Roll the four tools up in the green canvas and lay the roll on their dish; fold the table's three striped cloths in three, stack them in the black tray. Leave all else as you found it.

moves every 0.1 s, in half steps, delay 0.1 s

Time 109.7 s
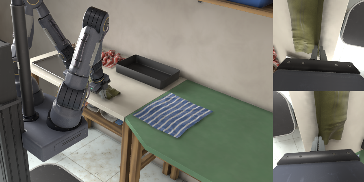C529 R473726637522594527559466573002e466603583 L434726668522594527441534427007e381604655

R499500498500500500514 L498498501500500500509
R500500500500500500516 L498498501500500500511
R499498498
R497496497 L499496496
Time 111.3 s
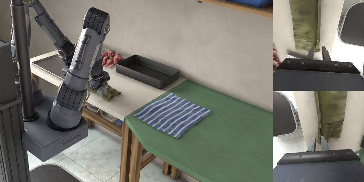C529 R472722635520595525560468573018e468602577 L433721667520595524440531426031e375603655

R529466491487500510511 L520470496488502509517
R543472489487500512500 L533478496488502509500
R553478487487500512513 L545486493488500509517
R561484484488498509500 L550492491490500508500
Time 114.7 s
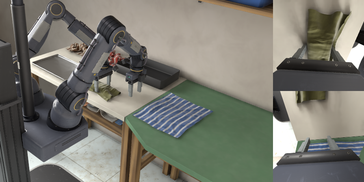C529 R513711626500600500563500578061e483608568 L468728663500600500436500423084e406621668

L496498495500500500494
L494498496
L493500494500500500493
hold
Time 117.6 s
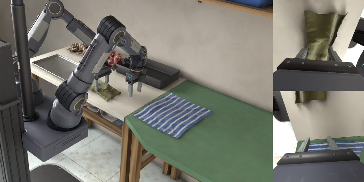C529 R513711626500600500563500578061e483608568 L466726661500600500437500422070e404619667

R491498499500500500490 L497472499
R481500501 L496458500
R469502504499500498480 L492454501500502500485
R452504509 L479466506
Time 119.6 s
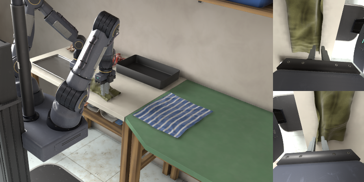C529 R473722638500600500563500578019e477607583 L435722670500600500436500423018e378609667

hold
R501504497501500497500 L499506498
R502512495 L499514496502498499500
R500518496 L496520495
R499520496 L497520497500500500500
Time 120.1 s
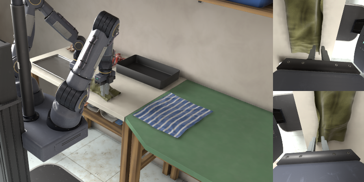C529 R473723638501600500563499578019e477608584 L435723670500600500437500422018e379610668

R499518498 L497518499
R499514498 L499514498
R499508498 L499508498
hold
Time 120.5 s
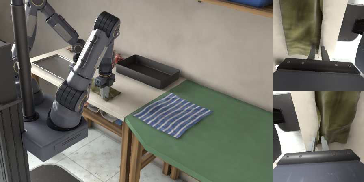C529 R473727637501600500563500578019e478609587 L435727670500600500437500422018e382611669

hold
R500500500500500500481 L499500498500500500482
hold
hold
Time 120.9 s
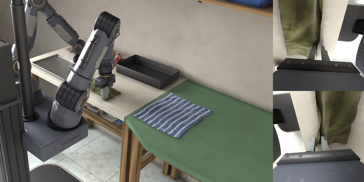C529 R474728637501600500563500578019e478609587 L435728670500600500437500422018e382611669

R497498499
hold
hold
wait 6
R499494498 L497496499
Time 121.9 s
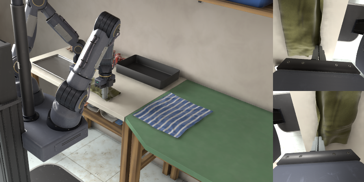C529 R473728637501600500563500578002e478609587 L435728670500600500437500422002e382611669

R499490496 L497490497
R496488495 L496486495
R493486494 L495484493
R493484492501500502500 L494484490
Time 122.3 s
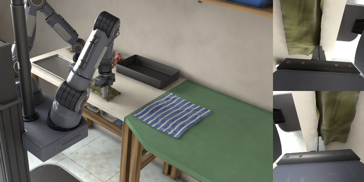C529 R473726637501600500563499578002e478608586 L434726669500600500437500422002e381610668

R491482488 L491484488
R490484485 L488484486
R488488486 L487488484
R488492486 L487492484
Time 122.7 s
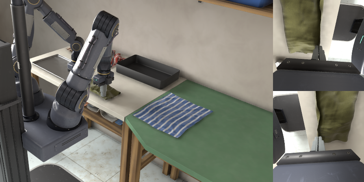C529 R471723635500600501563500578002e477607582 L433723667500600500437500422002e378609666

R485494484 L487494484
R485496484 L487496484
R488496486 L487496484
R490498487 L488498487
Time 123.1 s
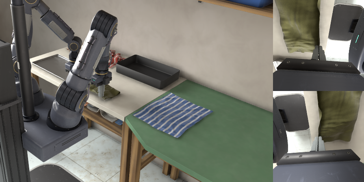C529 R469722632500600501563500578002e475606579 L430722664500600500437500422002e375607664

R492498490 L492498490
R495498493 L494498491
R496498495 L495498493
R496500495
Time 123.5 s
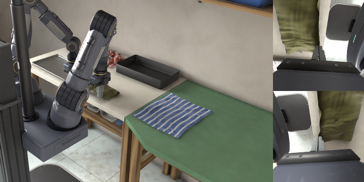C529 R467721630500600500563500578002e475605577 L429722662500600500437500422002e374607663

hold
L499500498
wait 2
R500504500 L500504500
R501510502 L501512502
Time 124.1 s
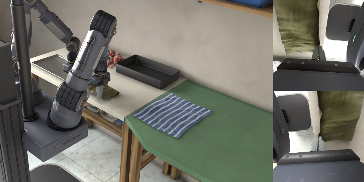C529 R467722630500600500563500578002e475605577 L428722662500600500437500422002e374607663

R503516503 L501516504
R504516505497502499500 L504516505
R507516508 L507516508501500497500
R508516510500500500500 L506516510
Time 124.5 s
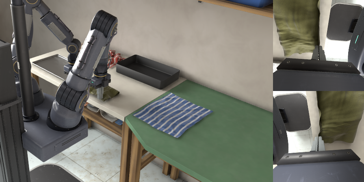C529 R468725631500600500563500577002e475606581 L429725662500600500437500422002e377608665

R507512508 L506512509
R504508505502500499512 L507506506500500500512
L503502503
R500500500500500500500
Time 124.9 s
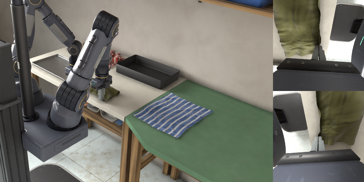C529 R469727632500600500564500577002e476608584 L431727664501600500437501423002e380609666

hold
hold
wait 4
R497498499 L497498497
R496498495 L496498495
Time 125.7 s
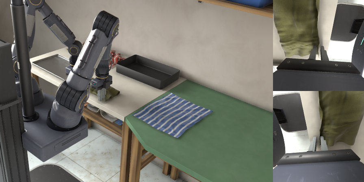C529 R469728633500600500564500577014e477608584 L431728665501600500437500423014e380609667

R492498490 L494498491
R490498487 L490498487
R488496486 L488496486
R488494486 L487494484
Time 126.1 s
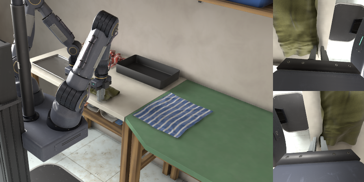C529 R468727631500600500564500577014e476607584 L430727663501600500437501422014e379609666

R488490487 L490490487
R492486490 L492486490
R496488495
L497496497
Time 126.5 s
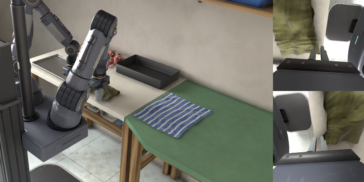C529 R466726629500600500564500577014e475606581 L428726661501600500437501423014e377607664

hold
R499500498
hold
hold
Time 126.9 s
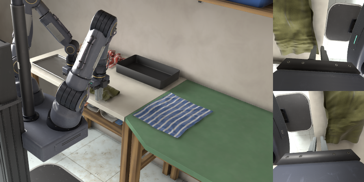C529 R466725629500600500564500577014e475606580 L427725660501600500437500423014e376607664

R502488499 L502486499500500500504
R506476498 L504472500500500500511
R514462499 L511462500
R525458497500498500507 L520460501501500502530
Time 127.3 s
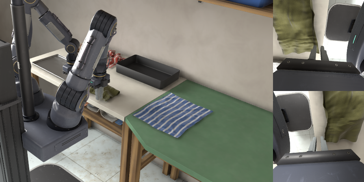C529 R467723629500600500564500577014e475605578 L428723661501600500437500422014e374607663

R543462494 L535468501
R556468490500500500512 L546478501500500500518
R562474488 L550486501
R564478487500500500506 L553488503500500500514
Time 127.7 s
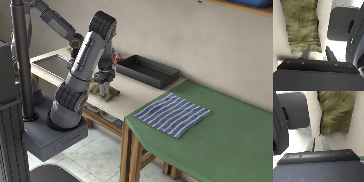C529 R475715628500600500563500578026e475604569 L435716661500600500437500422057e375606663

R566482487 L555492502
R566484488503500503511 L556496501500500500506
R564484492512500513500 L558500500
R558484494517500521509 L558504500500500500504
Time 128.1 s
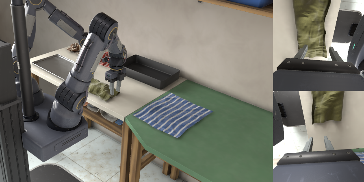C529 R489711625499600501563500578043e476604564 L447714662499600500437500423076e384609664

R554484496520500524500 L556508499
R548486496520500522505 L549512500
R538488498516500517500 L540512499
R530492499512500514503 L534510499501500497504
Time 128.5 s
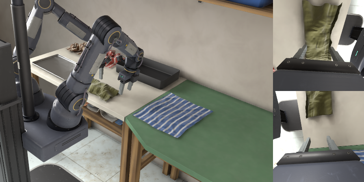C529 R501708624482597514563500578057e479606560 L459716662499600500437499423080e394613666

R522494500509500512500 L526508500
R514496499507500508500 L517506500
R506496500
hold
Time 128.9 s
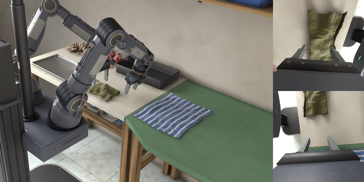C529 R507707624474594522563500577060e483607560 L465718662500600500437500423084e400616666

hold
hold
hold
L497510499498500501506
L497522497
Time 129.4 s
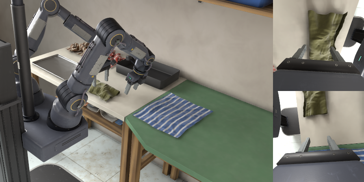C529 R507707624474594522563500577060e483607560 L465719661500600500437500423084e400616666

L497528497
L497528499
L497526499
L497522499
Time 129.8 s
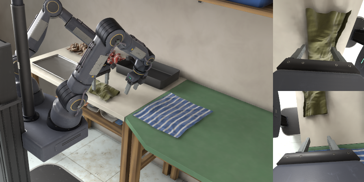C529 R507707624474594522563500577060e483607560 L465725661499600500437499422090e402618667

L497514499
L498508501
L498504501
hold
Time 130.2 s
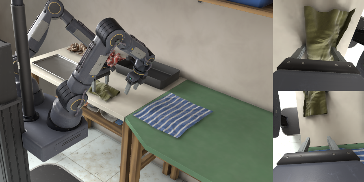C529 R507707624474594522563500577060e483607560 L465728661499600500437499423090e404619667

hold
L497498499499500498495
hold
L497498499502500499500
hold
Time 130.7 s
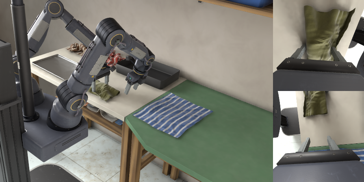C529 R507707624474594522563500577060e483607560 L465728661500600499437500423090e404619667

L499498498500500500495
hold
L498500501500500500497
hold
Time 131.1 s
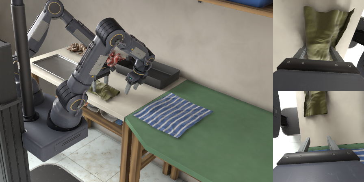C529 R507707624474594522563500577060e483607560 L465728661500600500437500423080e404619667

hold
L497498499500500500495
hold
hold
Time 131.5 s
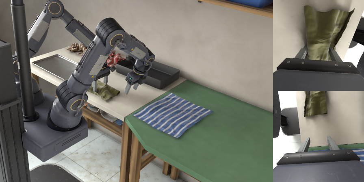C529 R507707624474594522563500577060e483607560 L465728661500600500437500423072e404619667

hold
hold
hold
hold
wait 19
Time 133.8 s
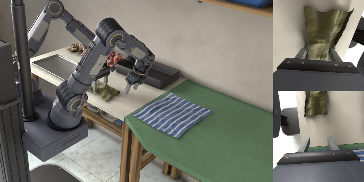C529 R507707624474594522563500577060e483607560 L465728661500600500437500423072e404619667

hold
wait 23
L497498499499500498495
hold
hold
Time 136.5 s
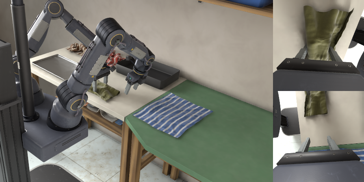C529 R507707624474594522563500577060e483607560 L465728661500600500437500423071e404619667

L498500501500500500497
hold
hold
L497498499500500500495
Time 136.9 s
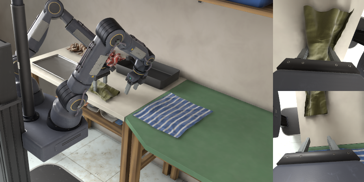C529 R507707624474594522563500577060e483607560 L465728661500600500437500423064e404619667

hold
hold
hold
L500498500502500499495
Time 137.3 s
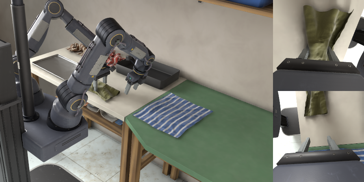C529 R507707624474594522563500577060e483607560 L465728661500600500437500423059e404619667

hold
L497500499500500500497
hold
hold
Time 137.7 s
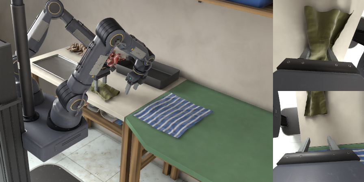C529 R507707624474594522563500577060e483607560 L465728661500600500437500422053e404619667

L497500499500500500495
hold
L497500499500500500495
hold
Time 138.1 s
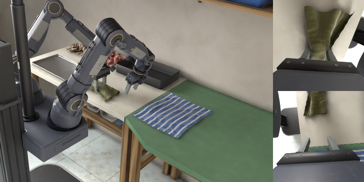C529 R507707624474594522563500577060e483607560 L465728661500600500437500422049e404619667

L497500499500500500495
hold
hold
hold
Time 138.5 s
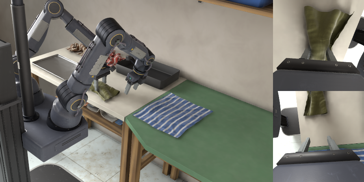C529 R507707624474594522563500577060e483607560 L465727661500600500437500423048e404619667

hold
hold
hold
hold
hold
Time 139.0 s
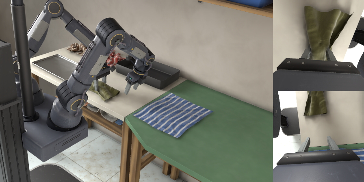C529 R507707624474594522563500577060e483607560 L465727661500600500437500423048e404619667

hold
L497494499500500500505
L497488499
L498480501500500500505
L498474501500500500505
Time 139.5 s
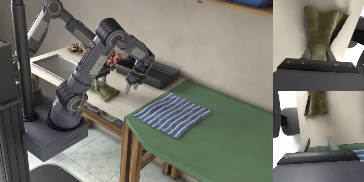C529 R507707624474594522563500577060e483607560 L464726661500600500437500423047e403619667

L499470503498500501505
L498468505500500500505
L498464505500500500505
L496466506500500500505
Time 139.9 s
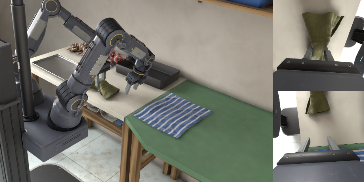C529 R507707624474594522563500577060e483607560 L464720662500600500437500423036e401617666

L495470509500500500505
L493472514500500500505
L493476514500500500505
L495486509500500500505
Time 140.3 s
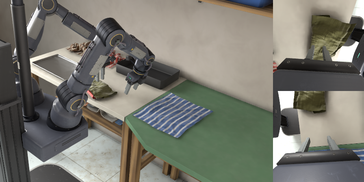C529 R507707624474594522563500577060e483607560 L464714664500600500437500423026e397615666

L496494501500500500505
hold
hold
hold
